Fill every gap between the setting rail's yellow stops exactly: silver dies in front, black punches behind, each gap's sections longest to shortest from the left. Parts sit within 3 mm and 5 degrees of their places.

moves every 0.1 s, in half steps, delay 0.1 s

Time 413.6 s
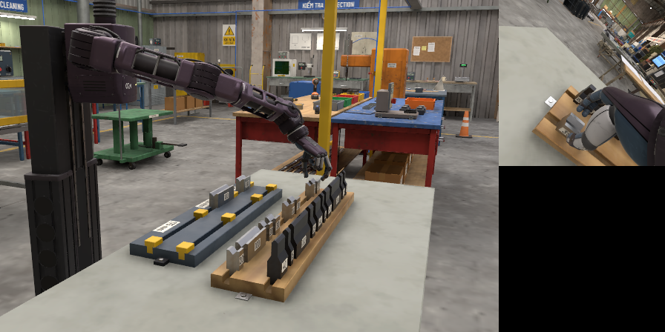C513 R551583585500600500592500461034t513516604i520562606m505562606r492534555l482532550e469517570

R496530503t500504500i500493499m500494499
R496516503t500504500i500494500m500494500
R496506503t500504500i499500500m500501500
Rt499500500i499499500m500499500
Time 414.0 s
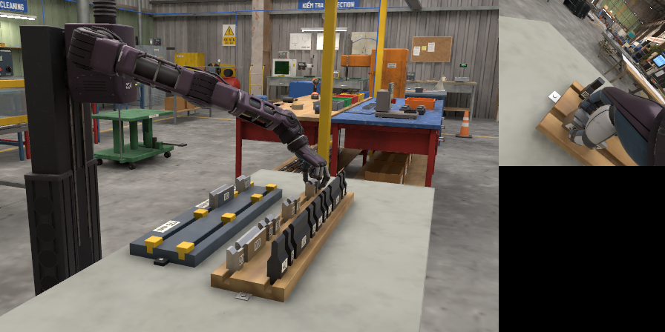C513 R551588585500600500592500461024t513520605i521557606m505557606r492534555l482532550e468520575

Rt500508498i499495498m500495498l500501499
Rt501516495i499490497m499490496r500500498l500500498
Rt502521492i499487496m499488495l501500498
Rt502520493r500500497l501500498
Rl501501498
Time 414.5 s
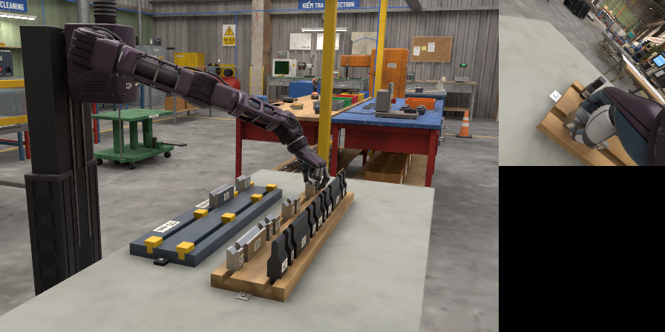C513 R550589585500600500592500461021t513523604i520556605m505557605r492533552l483533547e468521575

R498494500i498488497r500500498l500500498
R498490500r500500498l500500498
R498482502e503494475
R496472503t502520493m500489496r500500498l500500498e506492467
R498470500
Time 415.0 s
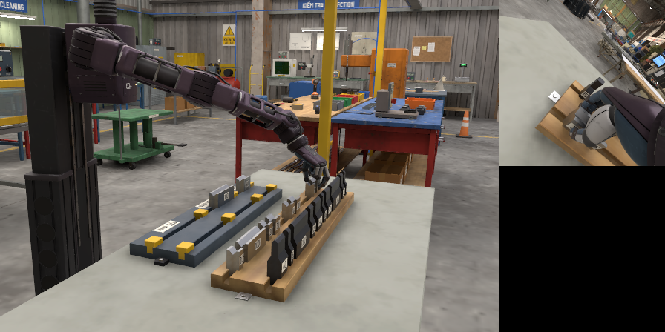C513 R551587585500600500592500461021t513523604i520556605m505556605r492533550l482533545e469519571

R496474501
R496482503r499501499l500501499
hold
hold
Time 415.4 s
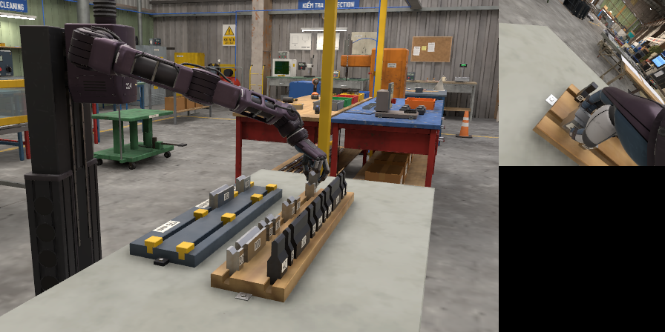C513 R550583585500600500592500461021t513523604i520556605m505556605r491534548l482534544e469517568

hold
R483490508r500501499l500501499
R464482515
R443474514
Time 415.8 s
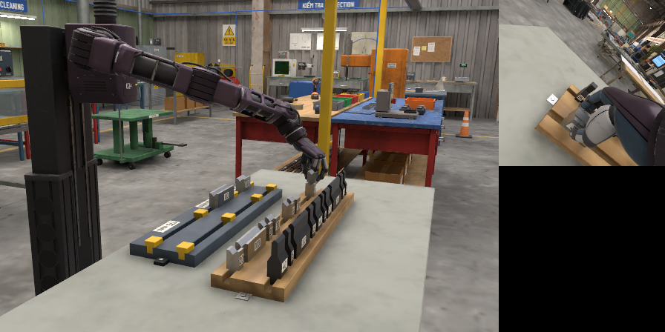C513 R547581587500600500592500461021t513523604i520556605m506556605r492535548l482535543e469516562

R428470508e497470424
R417474485e490468413
R412478460
R415484439
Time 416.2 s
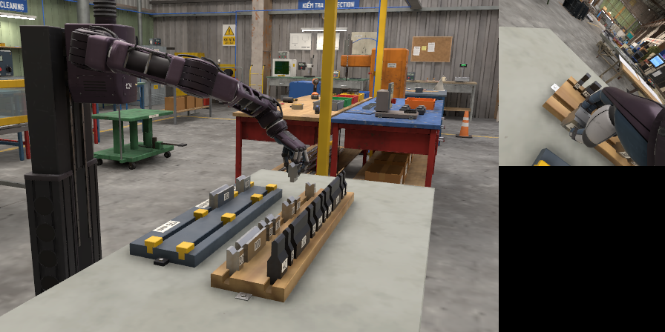C513 R531576584501600500592499461021t513523604i520556605m506556605r492535547l482535543e467510543

R421490426
R428494421
R430496419e447484412
R432498419
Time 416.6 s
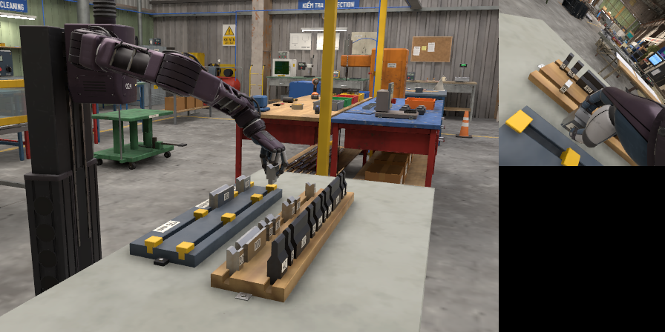C513 R515575567501600500592500461021t513523604i520556605m506556605r492535547l482535543e457508523

R432496417
R432498415
R432498417e424484432
R432498421498500500500
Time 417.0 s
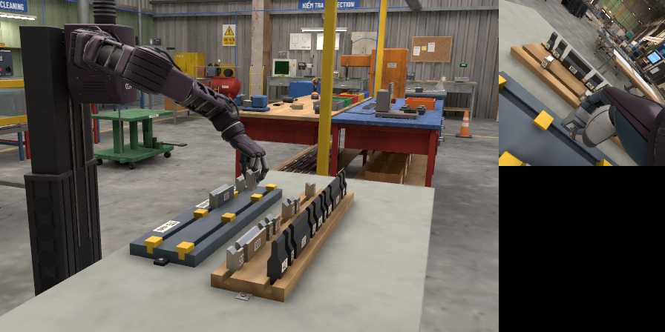C513 R501575548500600500592500461021t513523604i520556605m506556605r492535547l482535543e441505507

R431498423
R432500433
R436502446
R444504471
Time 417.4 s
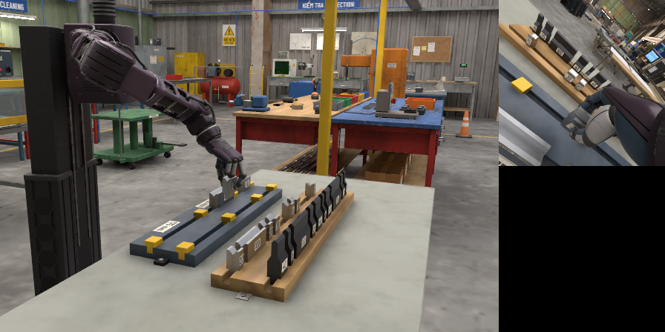C513 R487576533500600500592499461021t513523604i520556605m506556605r492535547l482535543e423504496

R453508496
R461516522
R469522537
R480526531
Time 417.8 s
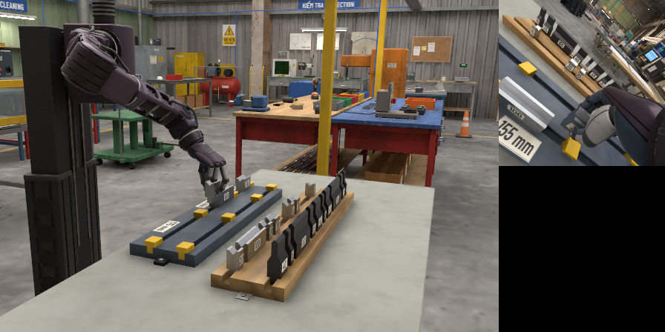C513 R478579536500600500592499461021t513523604i520556605m506556605r492535547l482535543e420506496

R490524517e515510508
R497514506
hold
R498498502
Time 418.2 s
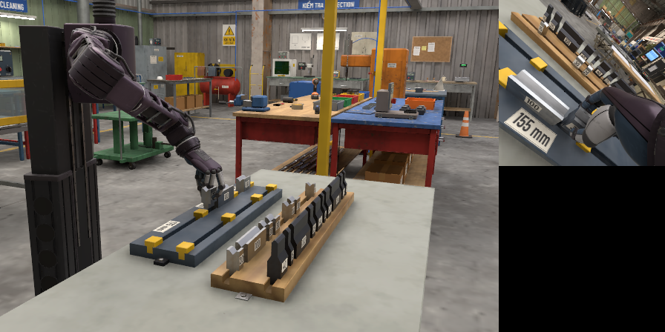C513 R477583538500600500592500461021t513523604i520556605m506556605r492535547l482535543e422508497

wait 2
R501502504
R501506506500502500500
R501508508
R501508506
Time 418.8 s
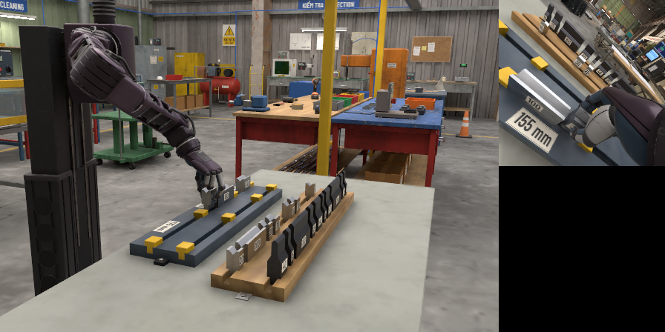C513 R477584539500600500592500461021t513523604i520556605m506556605r492535547l482535543e423509497

R501508506
R501508506
R499508504
R499508504
